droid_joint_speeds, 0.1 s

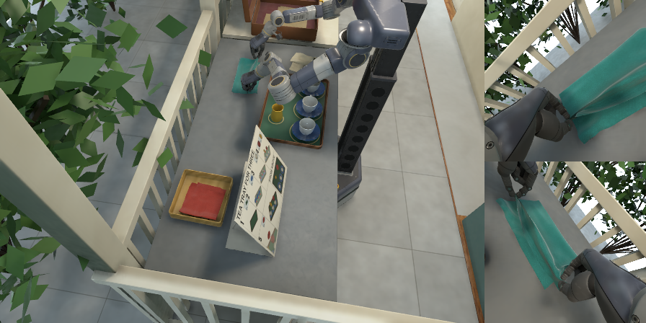R joints 70 46 -94 87 54 -49 -13, 505 -238 31, 0 0 -100, 87 49 0, 0, tips 16 40 123, 17 55 124, 7 45 63, -10 43 56, -22 42 51. L joints 21 63 -108 85 23 -66 88, 510 34 30, 0 2 -100, -100 -1 0, 0, tips 16 -39 123, 16 -55 124, 7 -45 63, -10 -43 56, -22 -42 51. Torso joints 635. Base. Camera 309 1349 1270, 10 -56 -82, -98 -17 0

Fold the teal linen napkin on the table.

[0.04, -0.04, -0.05, -0.02, -0.02, 0.05, -0.03, 1.00, 0.000, 0.000, 0.000, 0.000, 0.000, 0.000, 0.000, 0.000, 0.000, 0.000, 0.000, 0.000, 0.000, 0.000, 0.000, 0.00, -0.05, -0.04, -0.01, -0.06, 0.01, 0.04, 1.00, 0.000, 0.000, 0.000, 0.000, 0.000, 0.000, 0.000, 0.000, 0.000, 0.000, 0.000, 0.000, 0.000, 0.000, 0.000, 0.002, 0.000, 0.000, 0.00]
